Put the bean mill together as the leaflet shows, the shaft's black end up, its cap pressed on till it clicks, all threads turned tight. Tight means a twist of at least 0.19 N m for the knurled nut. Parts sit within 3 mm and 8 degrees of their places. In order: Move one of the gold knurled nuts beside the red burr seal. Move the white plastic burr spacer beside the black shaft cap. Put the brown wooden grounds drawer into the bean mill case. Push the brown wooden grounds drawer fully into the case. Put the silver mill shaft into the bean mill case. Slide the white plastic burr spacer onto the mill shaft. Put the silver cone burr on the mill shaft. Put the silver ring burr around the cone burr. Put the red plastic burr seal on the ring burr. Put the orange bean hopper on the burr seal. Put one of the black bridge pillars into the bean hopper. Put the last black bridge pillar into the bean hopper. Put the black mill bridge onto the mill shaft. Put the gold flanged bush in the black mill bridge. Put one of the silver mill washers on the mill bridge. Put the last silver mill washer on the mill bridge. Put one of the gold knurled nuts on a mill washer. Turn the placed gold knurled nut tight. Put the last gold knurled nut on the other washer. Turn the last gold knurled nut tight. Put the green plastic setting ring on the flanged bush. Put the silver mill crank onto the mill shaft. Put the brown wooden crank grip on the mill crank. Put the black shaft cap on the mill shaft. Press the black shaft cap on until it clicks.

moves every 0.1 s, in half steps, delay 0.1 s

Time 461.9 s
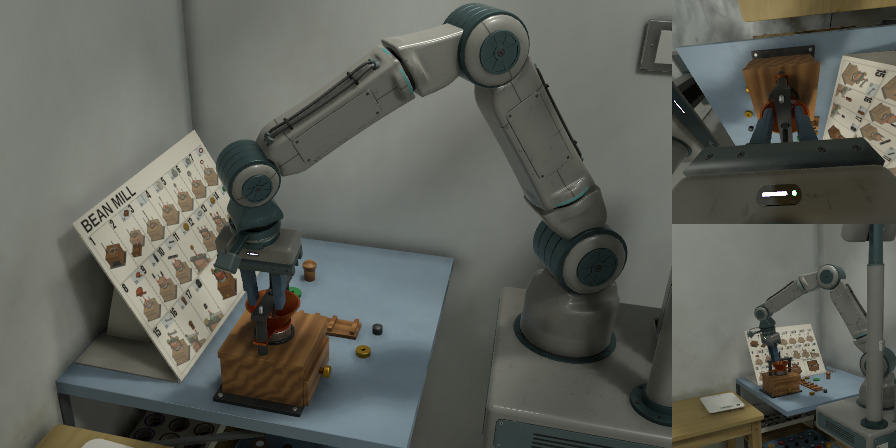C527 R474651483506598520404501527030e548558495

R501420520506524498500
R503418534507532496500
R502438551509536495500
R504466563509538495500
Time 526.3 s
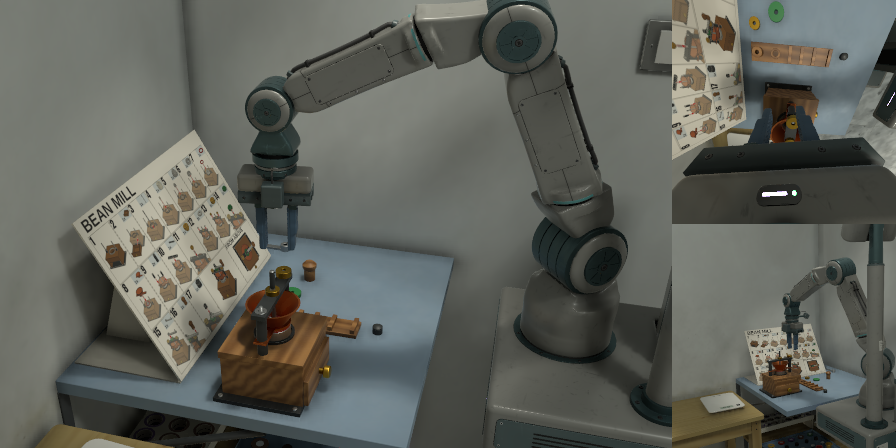C527 R475645514500600499600500504034e555554497

R478536572500456500500
R479548574501454502500
R478556572501454502503
R479564568500456500500
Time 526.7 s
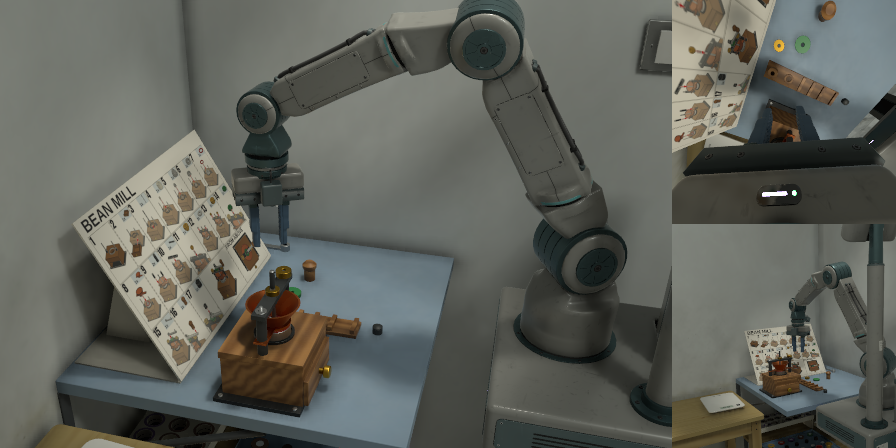C527 R471653528500600499595500533034e545559503

R480574565500456500500
R483580560501456502500
R487584549501456502500
R489588536501458502500
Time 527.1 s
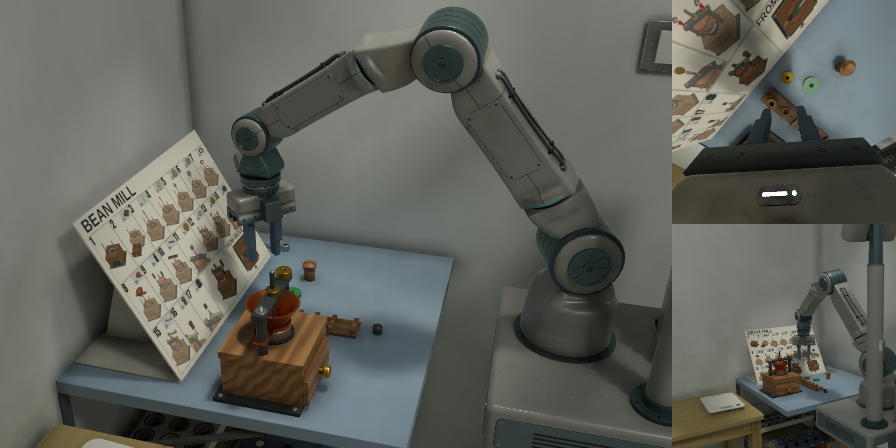C527 R466672543500600499576500565037e535567511

R493580525500464500500
R496564514500474500500
R498542504501484502500
R500518500
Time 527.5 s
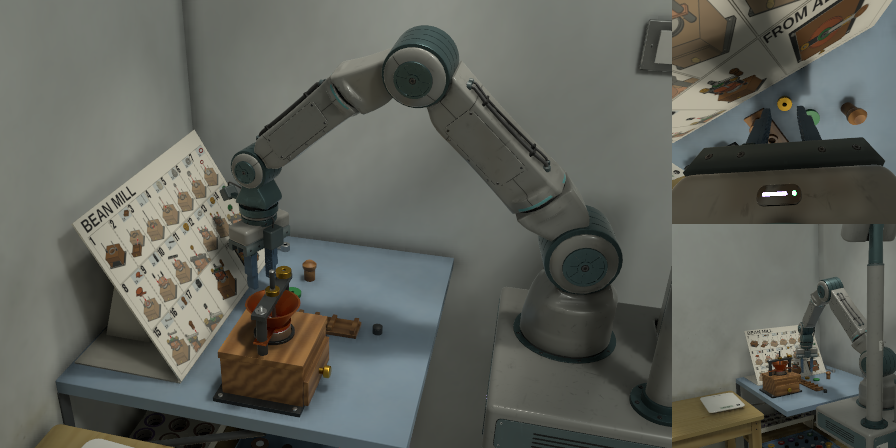C527 R465686546500600500561500579037e528573516

R502502499500498500500
hold
hold
R498512501500500500503
